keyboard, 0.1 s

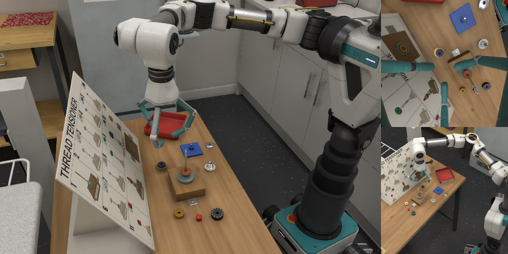R -66 539 668, 0 100 0, 75 0 -67, 42, tips 0 -28 168, 24 13 167, -24 14 167. Camera 640, 1 58 81, 100 -1 0

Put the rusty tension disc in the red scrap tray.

> d12 r4 s12 x1
